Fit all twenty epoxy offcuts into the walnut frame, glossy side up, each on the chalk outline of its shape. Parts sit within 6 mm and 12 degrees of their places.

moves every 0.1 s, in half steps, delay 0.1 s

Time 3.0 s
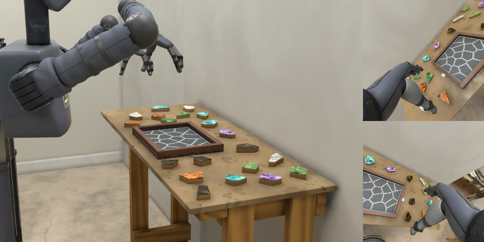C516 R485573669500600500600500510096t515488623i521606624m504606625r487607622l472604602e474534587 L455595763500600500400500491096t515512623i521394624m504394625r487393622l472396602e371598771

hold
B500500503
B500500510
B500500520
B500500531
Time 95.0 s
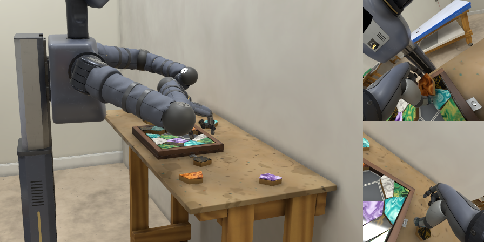C516 R523632674513599506596486524041t515508625i515586626m507544574r490540566l479540558e500593584 L473635730479598498593521531037t515489624i515420625m506455564r490458558l478459553e460588795

R589500406497572508500 L498510484500516500500e522488478
R589500406497572508500 Le507494493
R589502406500572507500
R591508407503572507500
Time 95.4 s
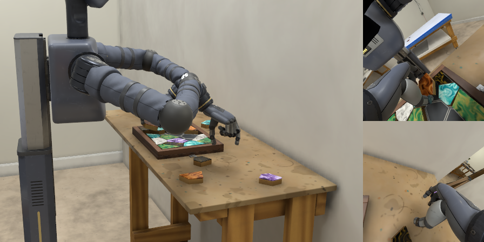C516 R544632651507600499593493465041t515508625i515586626m507544574r490540566l478539559e499591581 L473637725478597502596522515037t516489625i515419626m506455564r490458558l478459553e466586788

R590516404503572507500 L500500500500500500500t499493499
R585526408503568507500e512502518
R579534413502564504500e515504524
R567536429502554504500e514508526
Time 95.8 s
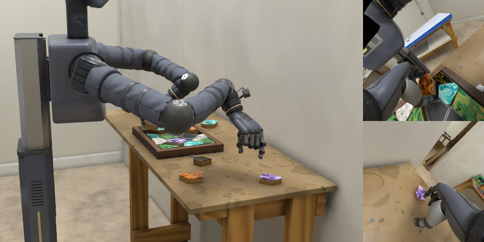C516 R561636633502600499568498427041t515508625i515586626m507544574r490540566l478539559e500591583 L473637725478597502596522515037t516489624i515420626m506455564r490458558l478459553e467586788

R550536447502540501500
R530528469500524500500
R514520486500512500500
R505510496
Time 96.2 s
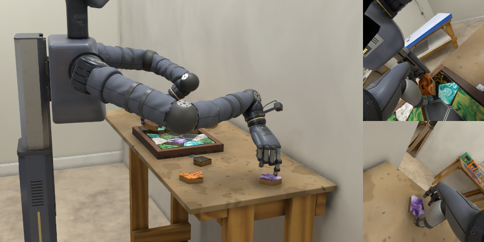C516 R572643620499600500541500409041t515508625i515586626m507544574r490540566l478539559e502594589 L473637725478597502596522515037t515489624i515420626m506455564r490458558l478459553e467586788

hold
hold
R502510501t500503500i500498500 L503508499
R503520502499502497500t500504500i500497500 L507516497
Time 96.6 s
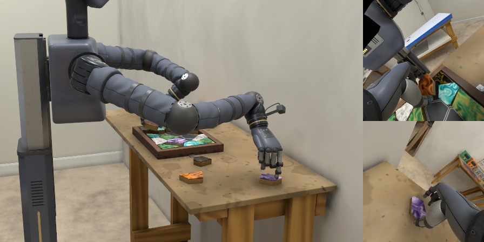C516 R572644620500600500540500409041t515508625i515586626m507544574r490540566l478539559e502594589 L473638725478597502596522515037t515489624i515420626m506455564r490458558l478459553e467587788

R503522502 L504526498499500502500
R503518502500500500500t500503500i500496500 L498530499
R501512503t500503500 L494524501
R499506502t500503500i500496500 L496514499
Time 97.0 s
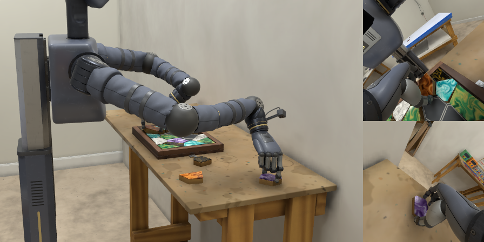C516 R573649620500600500540500408036t515512625i515582626m507544574r490540566l478539559e502596590 L473643725477597501596523515037t515489624i515420626m506455564r490458558l478459553e466590787

R498504499t500500499i500499500 Le500498500
R498502499t500504499i501495499m500500499r500501499l501500499
Rt500506499i501493499m500500497r500500497l501500497
Rt500508500i501492499
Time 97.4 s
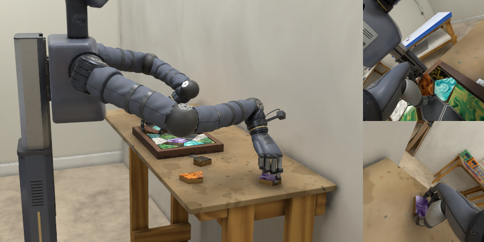C516 R573649620500600500540500408034t515513624i515580625m507544573r490540565l479539559e502596590 L473644725477597501596523515037t515489624i515420626m506455564r490458558l478459553e467590787

R499496502t500508500m500500497r500500497 L499500502t500494500i501506500
R496480507500494500500m500500497r500500497l501500498 Lt500498500i500502500
R488458518498486499500m500500497l501501498 L500498500t500501500i500499500
R468436544497466498500m500500497r500500497l500501498 L498490499t500502500i500498500
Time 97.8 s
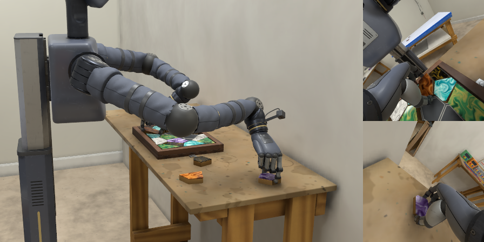C516 R573648621500600500541500409034t515513624i515580625m507544570r490540562l479539556e502595590 L473644725477597501596523515037t515489624i515419626m506455564r490458558l478459553e466590787

R451424570497444498500 L499480502500498500500t500503500i500497500
R433436593495426497500t501508499m500500497r500501498l500501498e492476476 L503464517501488498500t500504500i500496500
R425460606495416497500e493480481 L509452533501474498500t500502500i500496500m500501503r500500502l500500502
R420482613495412497500e494490487 L520454564501450496500m500500506r500501504l500500503
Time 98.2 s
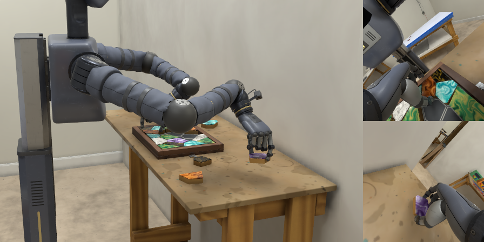C516 R561633637503600497577496437033t515514624i515580625m507544566r490540559l479541553e500590584 L474639727478597500595522521043t515493624i515415626m506455564r490458558l478459553e464586792

R420494613496412495500m500501499r500501499e496498492 L529466594501426496500m500500506l500501503e407468589
R420500613496412495500e497502498 L533480613502410494500m500500506r500500504l500500503e385474594
R420500613499410494500e501504503 L535492620504404493500m500501505r500499503e375482575
R420500613502410494500e503504507 L537498621506402494500r500500502l500500502e378486560
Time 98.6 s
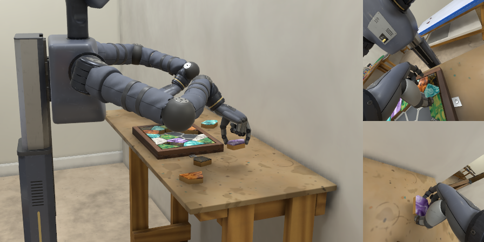C516 R547632658508600497599491488034t515514624i515580625m507545564r490541558l479541553e500590583 L479633743483598491576519562044t515493624i515414626m506456570r490459562l478460556e447581806

R420502610502410494500e507506512 L537500621506402494500r500500502e384488545
R422502609502410494500e511504519 L538500619508402496500e393488534
R424502610503410495500e514504526 L538500619507402497500r500501501l501500501e405488523
R424500610505410496500e519502537 L538500619508402498500r500501501e415486513
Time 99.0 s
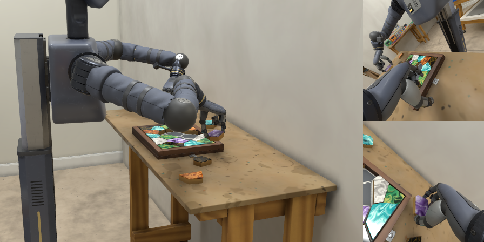C516 R530632682513599504585487552034t515514624i515580625m507545564r490541558l479541553e502591586 L488632769495599487515513598043t515493624i515414626m506457574r490459565l478460558e423579817

R424502610505410496500e525496545 L538500619510402499500l501501501
R424504610507410497500 L539500618509402501500
R427508610508412498500 L539500618509400501500
R431514608508414498500 L541506619508400503500
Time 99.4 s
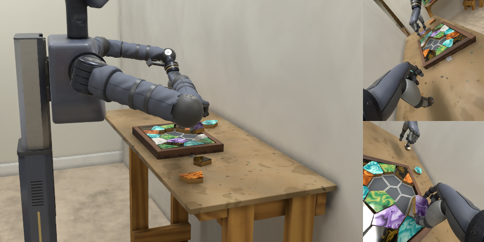C516 R511632709509598516527482595034t515514624i515580625m507545564r490541558l479541553e509590600 L497632798502600493438507578043t515493624i515414626m506457574r490460566l479461559e405576819

R435516601507420500500 L542512617507402504500l500500501
R448518585506434502500 L541524612507406504500
R461518565506450502500 L538532605505412503500
R476516539504470501500 L533534584504428505500e533498501
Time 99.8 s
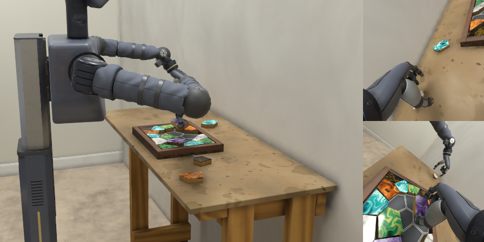C516 R499635727500598522479479595034t515514624i515580625m507545564r490541558l479541553e513589615 L505635821502600498403503526043t515493624i515414626m506457574r490460566l479461560e404576819

R489510519502486501500 L527532561502446504500
R498504506502494501500 L517524536503466502500
L509520516503482502500
L505512503
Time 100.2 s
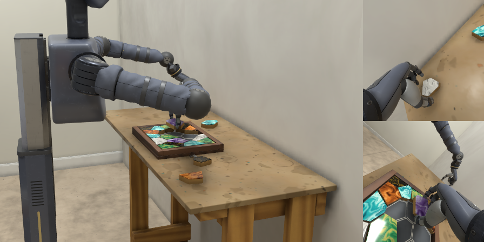C516 R495638733496597523464477590034t515514624i515580625m507545564r490541558l479541553e513592621 L510642836500600500402500482043t515493624i515414626m506457574r490460566l479461560e410576819

hold
hold
hold
R498500499
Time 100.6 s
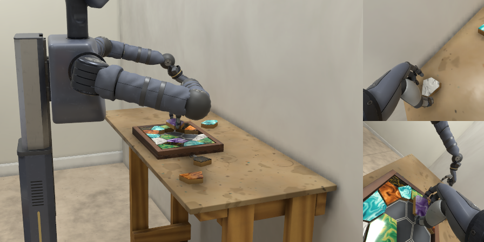C516 R495638733496597523464477591034t515514624i515580625m507545564r490541558l479541553e513592621 L511643836500600500402500481043t515493624i515414626m506457574r490460566l479461560e411576819

Lt500496500i500503500
R501504496500502500500 L501506498t500495500
R500510493 L501514498t500495500i500503500
R500518493502502501500 L502520497t500496500i500504500
R499522497 L504522498499502497500t500496500
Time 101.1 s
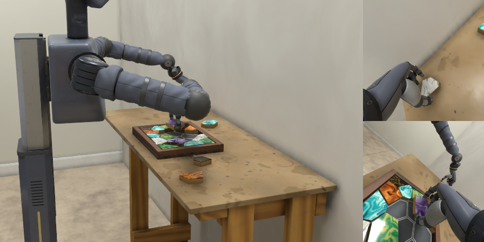C516 R495639732496597523465477591034t515514624i515580625m507545564r490541558l479541553e513593620 L511644836499600500402500481038t515489624i515416626m506457574r490460566l479461560e411577819

R500522500 L501520498i500504500
R498520503 L500516500500500500500t500497500i500505500
R498516503 L500510500t500497500i500505500
R501508503 Lt500496500i500505500
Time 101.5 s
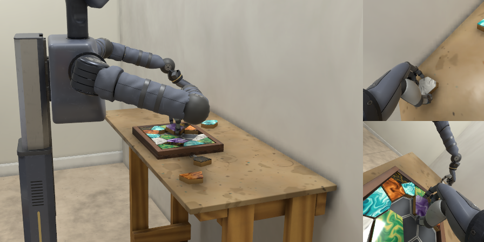C516 R495644732496597524466476591034t515514624i515580625m507545564r490541558l479541553e512596620 L511649836500600500402500482031t515485624i515422626m506457574r490460566l479461560e412578819

R502502501e502494501 Lt500501500i500503500
Lt500497500i500505499l500500499
Lt500493499i501508498m500500497r500500497l500500497
Li501507499l501500497
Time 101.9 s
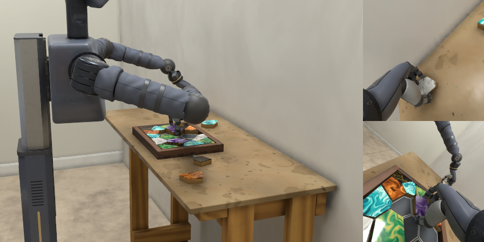C516 R495644732496597524466476591034t516514624i515580625m507545564r490541558l479541553e512595621 L511649836500600500402500482030t515485624i515425625m506457574r490460566l479461559e412578819

Rt500505500i500494500r500501499 L499498497t501491499i501507499m500500497r500500497
Rt500502500i500498500r500501500 L498480492m500500497r500500497l501499498
Rt500499500i500501500r500499500 L496458481500502500500m500500497l500500498
R501492496t500498500i500502500r500499500 L489434452501506503500t500493499m500500497r500500497l500500498
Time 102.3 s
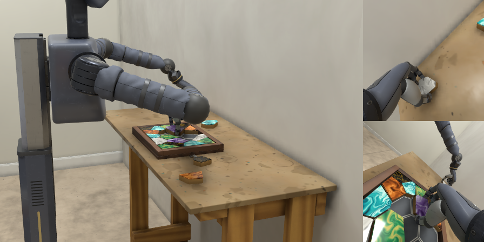C516 R495645732496597524466476591035t516513624i515581625m507545564r490542558l479541553e512595621 L511646835500600500402500482028t515484624i515425625m506457570r490460562l479460556e411577819

R502482487t500497500i500503500 L483424421500510507500m500500497r500500497l500500498
R511462462497498501500t500496500i500504500 L479438395502512508500
R523450433494496498500i500503500m500499504r500500503l500499502 L477460379501514510500m500499497r500499498l500499498
R534450402489494498500i500501500m500499507r500500504l500499504 L476480374501514510500e499490502
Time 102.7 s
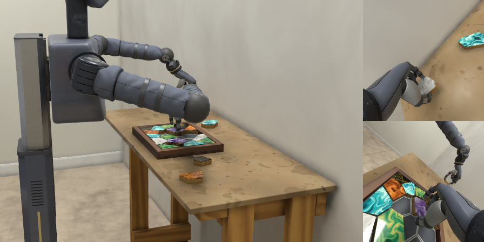C516 R496641729496597523465477591039t516511624i515584625m507545564r491541558l479541553e512593617 L508634820497600501401497488028t515484624i515425625m506456567r490460559l479460554e406574819

R541462381487492498500m500499507r500499503l500499503 L476492374501514510500e506492502
R544478369487490498500m500500505r500500502 L475500372501516510500r499498499e518496502
R543494367487490498500t499500500m500500503r499500502l500500502 L475502372501516510500e529498500
R544506369488490497500 L476500374501516510500e541496496
